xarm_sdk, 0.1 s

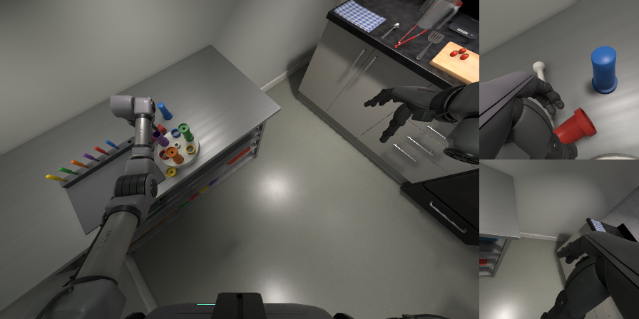R 486 -386 1226, 0 0 -100, 100 0 0, 96, tips 15 -12 123, 26 105 124, 5 106 125, -16 106 122, -40 102 103. L 653 424 924, -10 -28 -95, -59 -76 29, 54, tips 15 -12 124, 24 -81 125, 5 -81 125, -11 -40 66, -27 -38 60. Base. Head 0 69. Camera 216 0 1614, 36 0 -93, 0 -100 0
right.set_servo_cartesian([485.9, -386.0, 1225.8, 180.0, 0.0, 90.0])
right.set_gripper_position(850)
right.move_thumb(15.0, -12.1, 123.1)
right.move_index(25.9, 105.4, 124.4)
right.move_middle(5.0, 106.3, 125.3)
right.move_ring(-16.1, 106.2, 121.7)
right.move_little(-39.7, 102.0, 103.2)
left.set_servo_cartesian([652.8, 424.1, 924.4, 163.1, -5.1, -36.2])
left.set_gripper_position(479)
left.move_thumb(14.8, -12.3, 124.2)
left.move_index(23.6, -81.3, 125.2)
left.move_middle(5.0, -81.4, 125.3)
left.move_ring(-11.3, -40.1, 66.4)
left.move_little(-27.0, -37.7, 60.0)
base.move(0.0, 0.0, 0.0)
head.move(0.1, 68.8)

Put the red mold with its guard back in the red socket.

right.set_servo_cartesian([485.8, -386.1, 1225.8, 180.0, 0.0, 90.0])
left.set_servo_cartesian([651.6, 420.1, 902.4, 162.8, -4.7, -36.7])
left.set_gripper_position(475)
left.move_thumb(14.8, -13.3, 124.2)
left.move_index(23.5, -81.5, 125.2)
left.move_middle(5.0, -81.6, 125.3)
left.move_ring(-11.3, -39.3, 65.9)
left.move_little(-27.3, -37.6, 59.5)
